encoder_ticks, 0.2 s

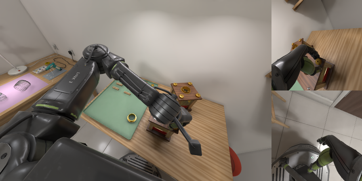R joints -35 14 -5 42 -94 8 -132, -63 -311 445, 37 52 -77, -37 -67 -64, 96, tips 15 -12 123, 21 106 124, 4 106 125, -13 107 122, -28 104 102. L joints 96 11 -95 129 57 -72 77, 296 -93 1017, -1 0 -100, -67 74 1, 31, tips 15 -24 124, 24 -69 125, 6 -70 125, -10 -40 65, -21 -39 59. Torso joints 456. Base. Head 19 48. Camera 95 25 1423, 63 22 -74, 32 -95 0
1645,2205,1996,2522,977,2143,549,96,15,-12,123,21,106,124,4,106,125,-13,107,122,-28,104,102,3142,2179,968,3515,2691,1229,2926,31,15,-24,124,24,-69,125,6,-70,125,-10,-40,65,-21,-39,59,456,0,0,2048,2262,2594

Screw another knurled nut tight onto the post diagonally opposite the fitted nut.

1644,2205,1996,2523,977,2143,549,96,15,-12,123,21,106,124,4,106,125,-13,107,122,-28,104,102,3138,2083,979,3498,2688,1026,3193,29,15,-27,124,24,-68,125,6,-68,125,-10,-40,65,-21,-39,59,456,0,0,2048,2262,2594
